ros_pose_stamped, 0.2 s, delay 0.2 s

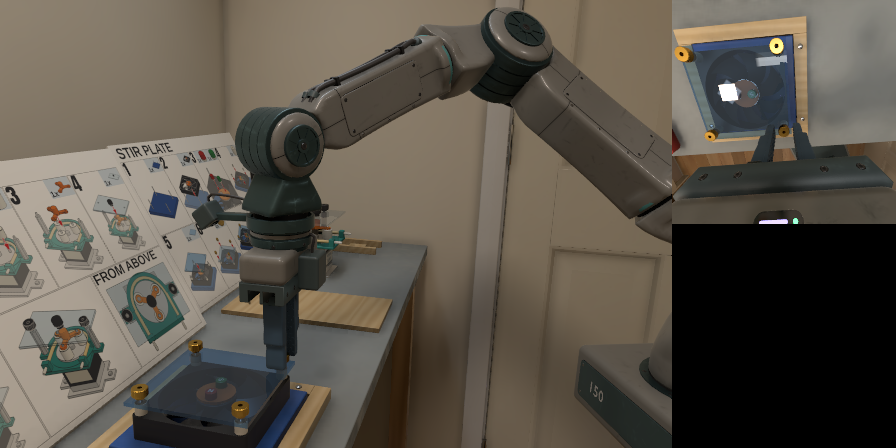R 609 36 75, -1 0 -100, -35 -94 0, 25. Base. Camera 609 585 341, -10 -97 -22, -100 10 2
pose: {position: {x: 0.6088, y: 0.0356, z: 0.0752}, orientation: {x: -0.984, y: 0.177, z: 0.003, w: 0.001}}
gripper: {position: 0.0245}
base: {forward: 0.0000, left: 0.0000, turn_left: 0.000}

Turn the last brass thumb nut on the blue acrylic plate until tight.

pose: {position: {x: 0.6088, y: 0.0357, z: 0.0752}, orientation: {x: -0.979, y: 0.206, z: 0.003, w: 0.001}}
gripper: {position: 0.0000}
